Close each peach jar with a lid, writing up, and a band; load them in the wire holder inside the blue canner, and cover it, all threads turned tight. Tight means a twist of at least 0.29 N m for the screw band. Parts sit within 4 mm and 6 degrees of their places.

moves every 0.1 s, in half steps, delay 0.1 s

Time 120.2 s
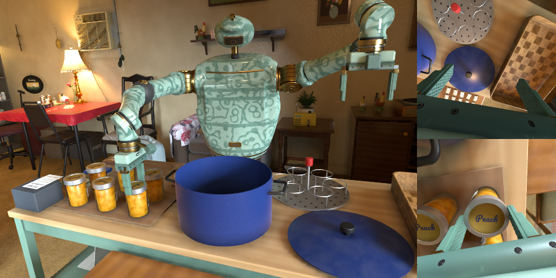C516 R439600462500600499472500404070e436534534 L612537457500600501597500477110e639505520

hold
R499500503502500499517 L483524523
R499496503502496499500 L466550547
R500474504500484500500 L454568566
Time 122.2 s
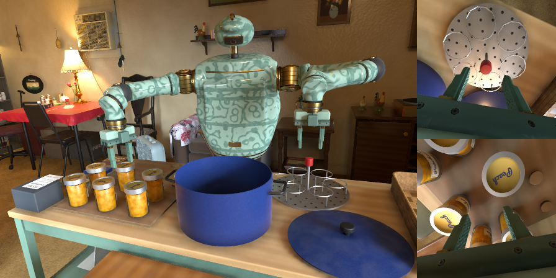C516 R421591494500600499555500583058e405537564 L587584492500600500597500477056e651523526

R475500546500390500500
R477500541500398500500e482504539
R479498536500412500500
R485498527501434502500
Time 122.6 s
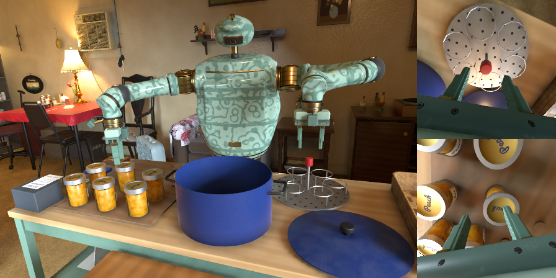C516 R416591502500600500482501598058e401540573 L587584492500600500597500477056e651523526

R492500518500458500500
R496500508500480500500
hold
hold
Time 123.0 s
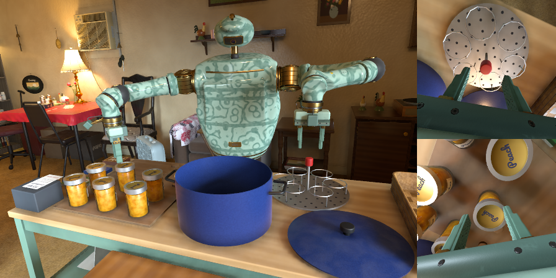C516 R414591506500600500456500590058e399540577 L587584492500600500597500477056e651523526

hold
hold
L499532496
L497564493
L498566494500502500500
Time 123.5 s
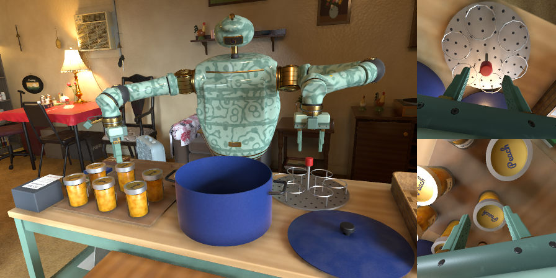C516 R414591506500600500456500590058e399540577 L586589491500600500597500477056e650523526

L499552496
L500536500
L501524502
L501510502
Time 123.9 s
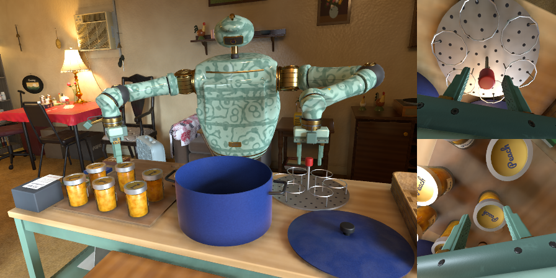C516 R414591506500600500456500590058e399540577 L586599490500600500597500476056e649528524

L500502500500500500460
L500500500500500500460
L500500500500500500464
hold
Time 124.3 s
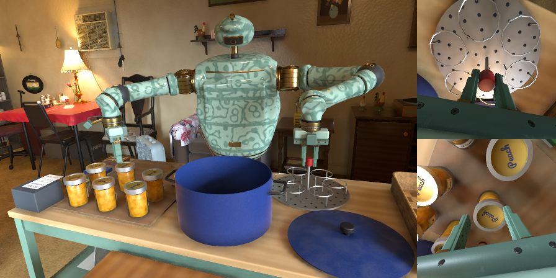C516 R414591506500600500456500590058e399540577 L586600490500600500597500476025e649529523

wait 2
L501478502
L501452502
L497414499500498500500
L497382497498496501500
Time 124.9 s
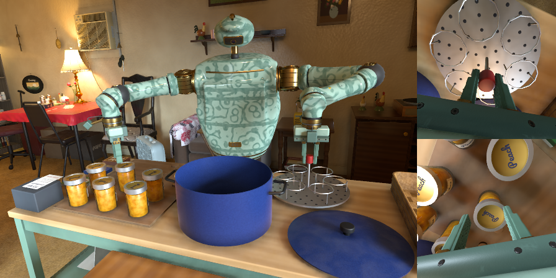C516 R414591505500600500456500590058e399540577 L587596490500600501597500476025e649527524

Re500502500 L488370490498496501500e492442501
L477370483500496500500e474434488
L458378469500494500500e456432474
L440390459500494500500e437430464
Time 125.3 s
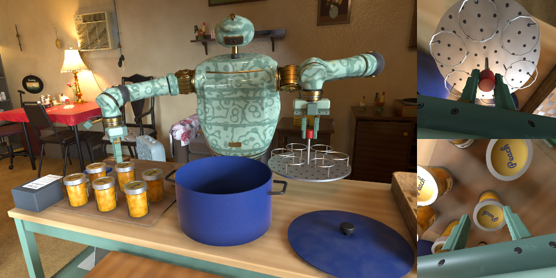C516 R414591506500600500456500590058e399540577 L584570488500600500598500479025e647516524

L419414445498494501500
L407438435497496499500
L398464427497496499500
L393482425498494501500
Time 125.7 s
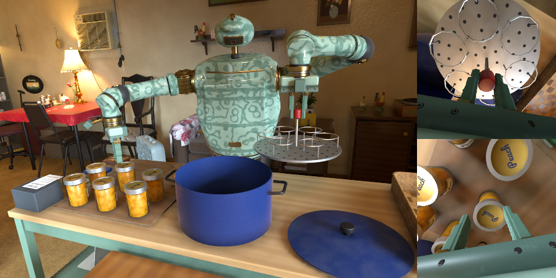C516 R414591506500600500456500590058e399540577 L568552477500600501599500483025e630503514

L391494426498494501500
L393500425498496501500
L399506431497496499500
L414510441497496499500
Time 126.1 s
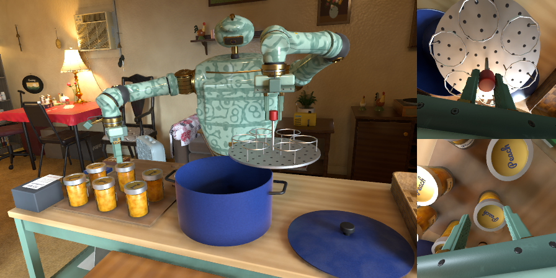C516 R414591505500600500456500590058e399540577 L545550461500600501599500487025e603502504

L440512459
L467512476498498501500
L488508490
L499502496
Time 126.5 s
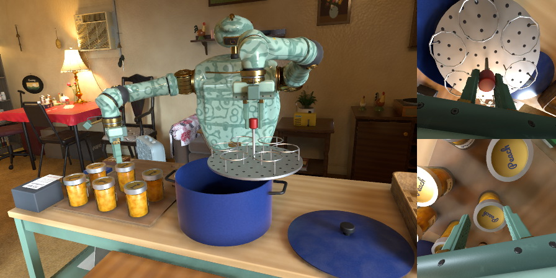C516 R414591505500600500456500590058e399540577 L531553452500600501599500489025e584506501

hold
hold
hold
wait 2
L501494504
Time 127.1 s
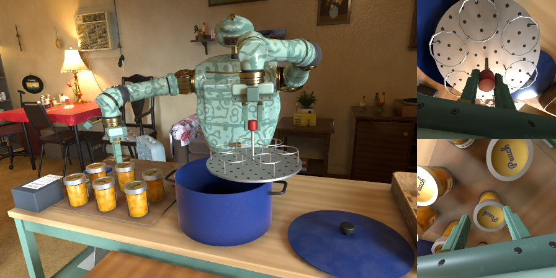C516 R414591505500600500456500590058e399540577 L531554451500600500599500489025e583507501

hold
hold
hold
B500500495
B501500481
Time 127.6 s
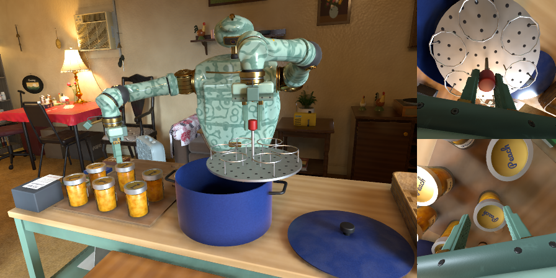C516 R414591505500600500456500590058e399540577 L531554452500600500599500489025e583506501

B502500464
B502500454
B502500457
B501500472
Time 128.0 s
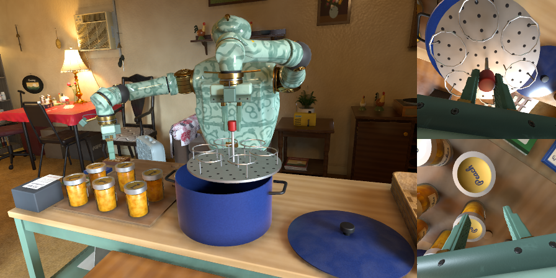C516 R403591518500600500466500594058e397540589 L513554452500600500598500478025e573506497

hold
hold
L504496500
hold
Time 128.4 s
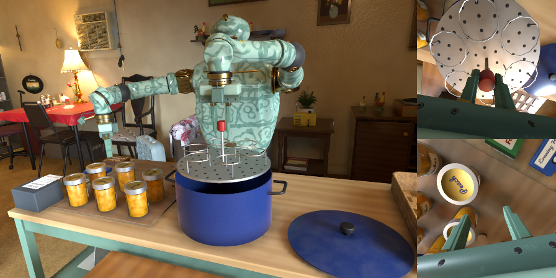C516 R401591522500600500469500595058e396540595 L509554453500600500597500475025e568506495

hold
hold
hold
L501504502
L498510501
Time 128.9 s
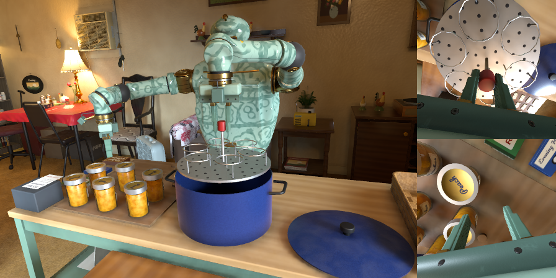C516 R400591523500600500469500595058e396540595 L509554453500600500597500475025e568506495

L500508500
L501500502
hold
hold
